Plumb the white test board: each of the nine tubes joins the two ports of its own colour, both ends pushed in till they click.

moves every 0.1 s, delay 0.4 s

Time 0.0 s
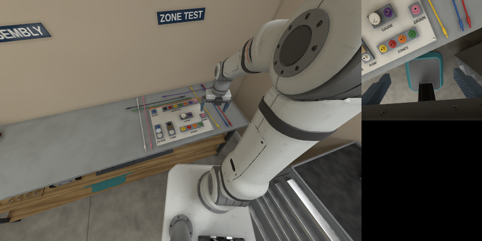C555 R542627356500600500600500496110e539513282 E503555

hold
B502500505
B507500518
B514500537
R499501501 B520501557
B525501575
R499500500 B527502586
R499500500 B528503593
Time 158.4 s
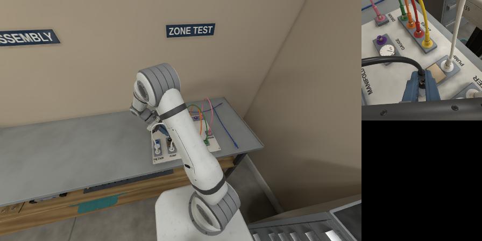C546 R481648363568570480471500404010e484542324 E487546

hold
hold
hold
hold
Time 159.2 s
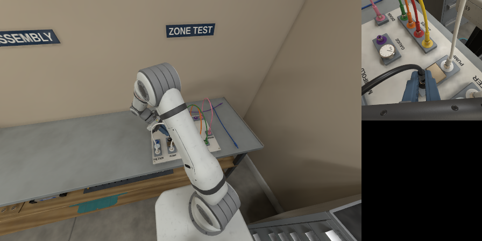C546 R481648363567571480471500404010e484541324 E487546

hold
hold
hold
hold
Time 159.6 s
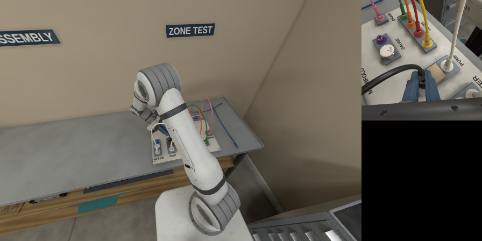C546 R481648363567571480471500404010e484541324 E487546

hold
hold
hold
hold
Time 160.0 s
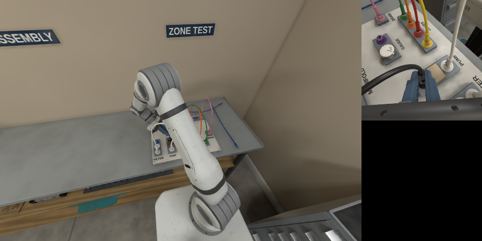C546 R481648363567571480471500404010e484541324 E487546

R500504500
R500508499
R500509499
R500507500
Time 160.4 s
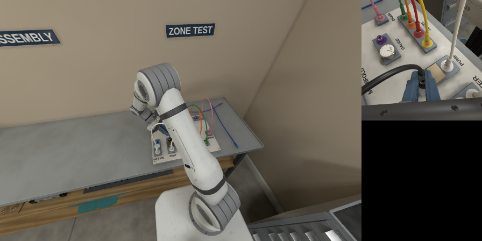C546 R481648363567571480471500404010e484541324 E487546

R500506500
R500507500
R500509500
R500512500
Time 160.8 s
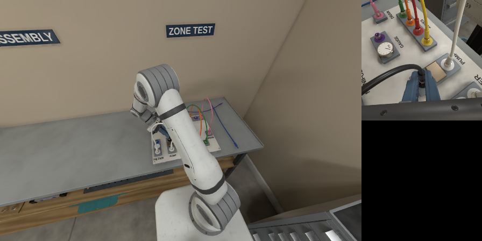C546 R481651363568571480471500404010e483543325 E487546

R501515500
R501516500500500502500
R501517500
R502514500
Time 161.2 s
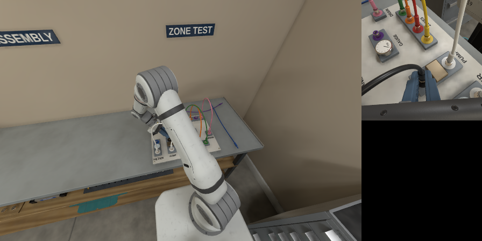C546 R481654363568570480471500404010e482544326 E487546

hold
R501513500
R500507500
R500500500500500502500
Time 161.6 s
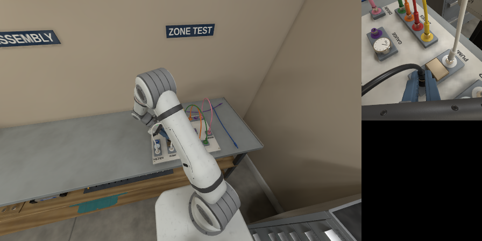C546 R481656364569570479471500404010e480546328 E487546

R499499500
hold
hold
R500499500500500500514
R500500500
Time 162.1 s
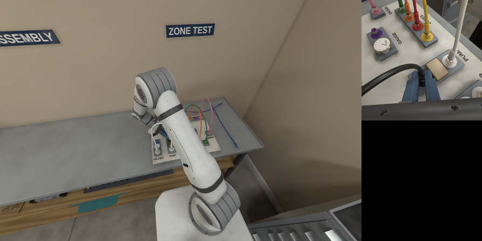C546 R481656363568570479471500404010e481546327 E487546

hold
hold
hold
hold
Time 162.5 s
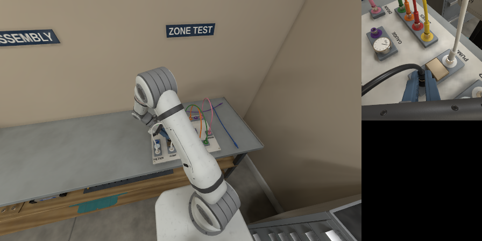C546 R481656363568571479471500404010e481545327 E487546

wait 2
R490491503
R478481507499499501500
R470476511496495502500
R469477515491489503500
R472483519486481505500
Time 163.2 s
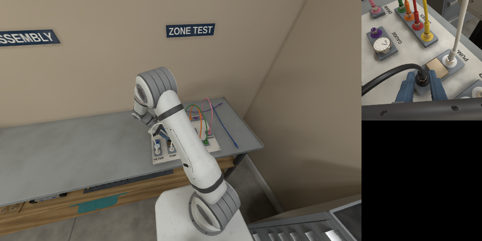C546 R481656363568571479471500404024e481545327 E487546

R477489520482476507500
R482493520480473507500
R485494521479473506500
R488495521479473505500
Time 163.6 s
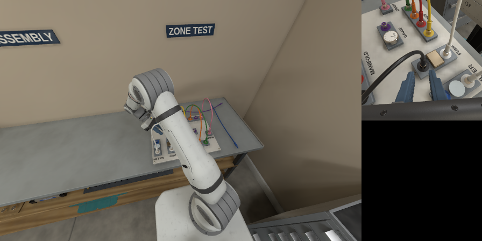C546 R470647368567571480479493402024e479546326 E487546

R490496521480472505500
R492496521480472505500
R494496522480472504500
R497497524480472504500
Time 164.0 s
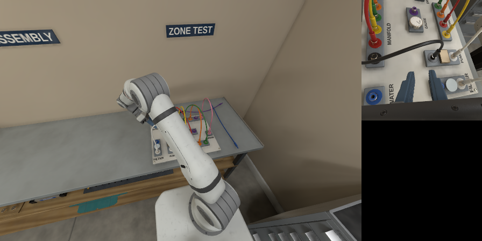C546 R461643377567573485518465408024e475551328 E487546

R501498525480472503500
R506499526480472502500
R509500527479472502500
R515500529479472502500
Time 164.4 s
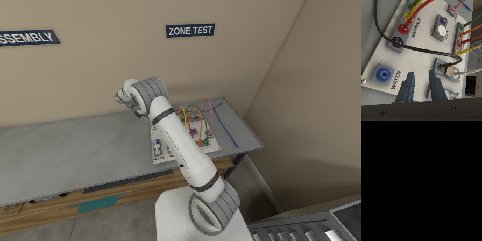C546 R457641386567574491553443437024e473555330 E487546

R520500530480472501500
R524502530480472500500
R526503529480472500500
R529503528480472499500
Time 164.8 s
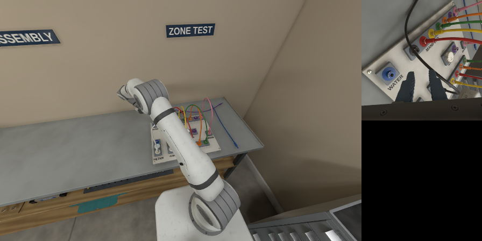C546 R459641397567574496573433483024e474559335 E487546

R530503526480472498500
R529503523479472498500
R527503522479473498500
R526503520479473497500
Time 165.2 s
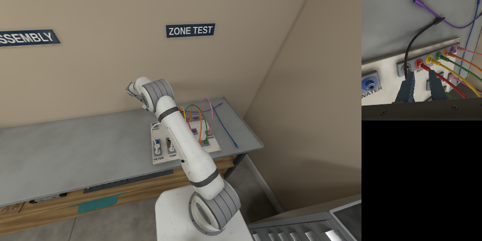C546 R469642410567574501570437534024e479561340 E487546

R524505519479472496500
R524506518479472496500
R523507517480473496500
R522509516481475495500
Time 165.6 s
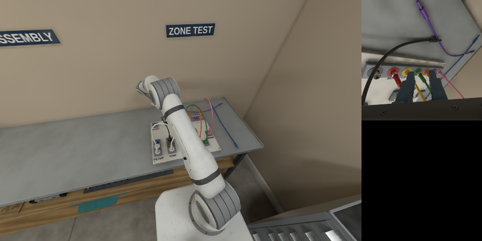C546 R481643421568573506545452575024e484562344 E487546

R520512514482477495500
R517516511486483496500
R513516507492489498500
R506511503496495499500
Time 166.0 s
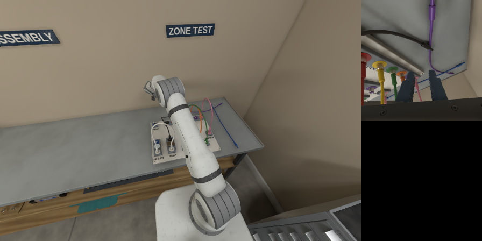C546 R490645428569572510512475596024e489563348 E487546

hold
hold
hold
R500499500
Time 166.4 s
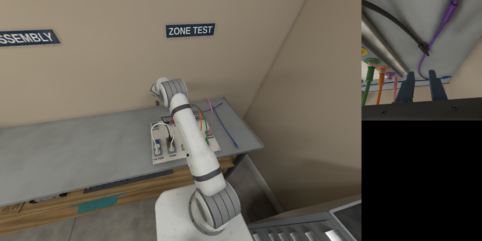C546 R498652434569571514481499598024e491566351 E487546

hold
R500499500
R500499500
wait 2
R501509502501499495500
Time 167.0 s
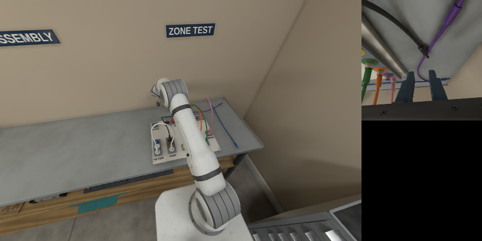C546 R499653434570571514480500598024e491566351 E487546

R502519503502498491500
R504525504502498491500
R507523504502499493500
R507519502501499496500
R504514501
R503506497
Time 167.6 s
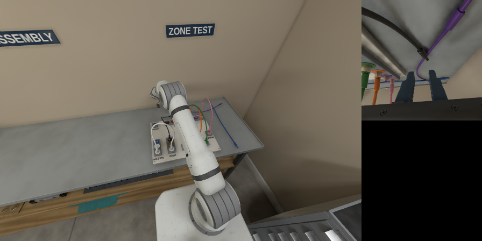C546 R499657435574566516479500598024e490570353 E487546

R503502494
R502500493
R501501494
R500505496
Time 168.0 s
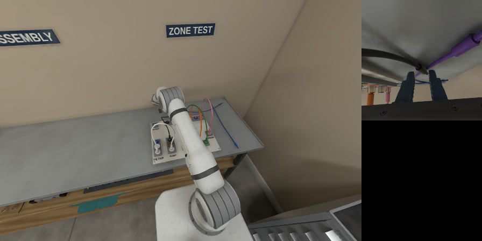C546 R502665436578560518477500597024e488577355 E487546

R500508498
R500508498
R500508498499500500500
hold
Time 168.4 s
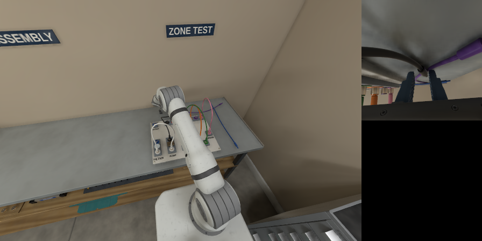C546 R503666433578560518477500597024e488575355 E487546

hold
R500507498498500501476
R500506498
hold
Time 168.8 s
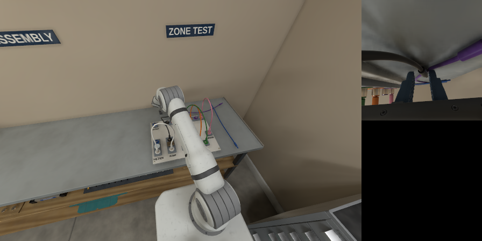C546 R502666434578559519477498597024e488575355 E487546

hold
R501506497
hold
hold
hold
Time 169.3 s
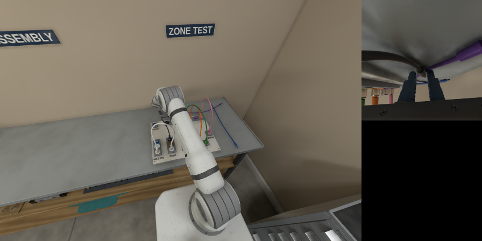C546 R502666434578559520477498597014e488575355 E487546

R500492497
R496479497497500502500
R484470498497498506500
R472471497497495511500
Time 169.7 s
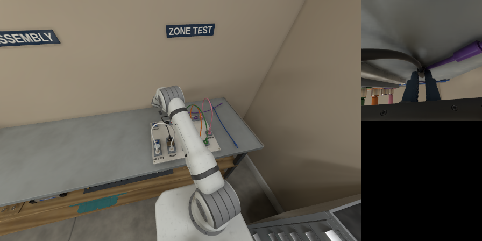C546 R502666434578559520477498597010e488575355 E487546

R469480498495491518500
R475488498492488523500
R482492498490487525500
R485492498489486524500
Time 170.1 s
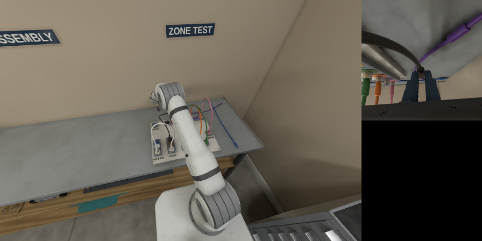C546 R498657432574565519475500597010e488570352 E487546

R486492496488485523500
R488491493488485523500
R490491491487485522500
R491491489485484520500
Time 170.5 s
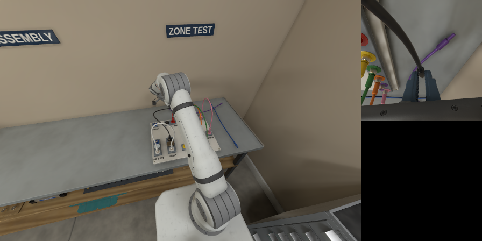C546 R487652431546587520458501591010e493557346 E487546

R491492486484483518500
R492492483483482517500
R492492481482481516500
R492492480482481515500
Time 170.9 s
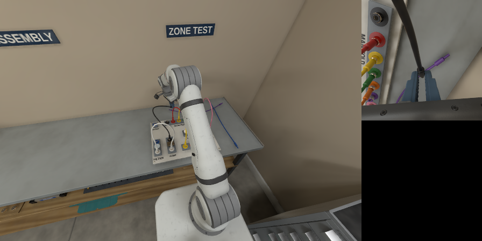C546 R483648428512599509439500579010e502550344 E487546

R492493479481481513500
R493494476480481511500
R493497475480480509500
R493499475480480508500
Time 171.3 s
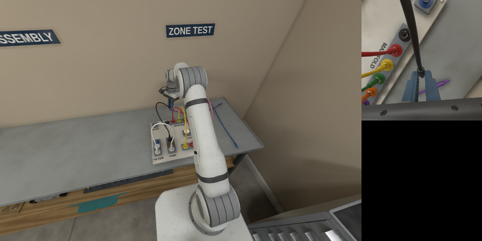C546 R479645422491599487422501563010e507552347 E487546

R493504476481482506500
R494510478482484505500
R496516483487488503500
R498518490493493501500
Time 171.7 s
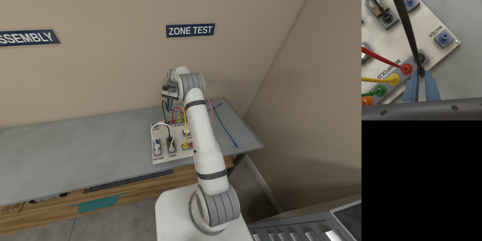C546 R476642411484586452406501534010e507560353 E487546

R500512495497497500500
hold
hold
hold
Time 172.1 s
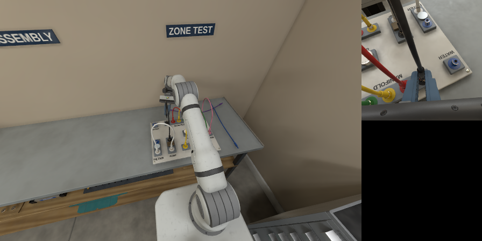C546 R474647403491573432401501514010e503572358 E487546

hold
R500505499
R500510499
R500510500
R500507500
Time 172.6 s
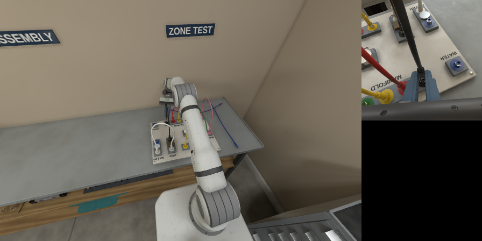C546 R474649402492571431401501512010e502574359 E487546

R501506500
R501507499
R500509499
R500512499
